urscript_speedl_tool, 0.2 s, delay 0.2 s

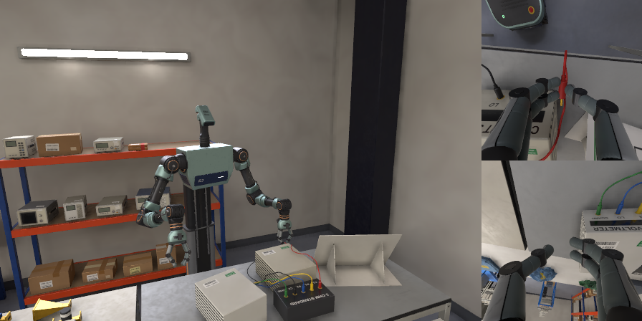R -300 708 1200, 11 91 -39, 85 12 52, 24, tips 0 -21 145, 12 20 146, -12 20 147. L 251 838 1625, 2 100 -9, 94 1 35, 6, tips 0 13 144, 12 -9 146, -12 -10 145. Base. Camera 939, 0 19 98, 100 2 0

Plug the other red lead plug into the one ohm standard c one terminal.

speedl(in_tool([0.001, -0.002, 0.000, 0.00, 0.00, 0.00]), a=5) # right
rq_move(207) # right
set_thumb([0.000, 0.000, 0.000]) # right
set_index([0.000, 0.000, 0.000]) # right
set_middle([0.000, 0.000, 0.000]) # right
speedl(in_tool([-0.010, -0.163, 0.074, -0.03, 0.08, -0.08]), a=5) # left
rq_move(255) # left
set_thumb([0.000, 0.000, 0.000]) # left
set_index([0.000, 0.000, 0.000]) # left
set_middle([0.000, 0.000, 0.000]) # left
set_base([0.000, 0.000, 0.00])
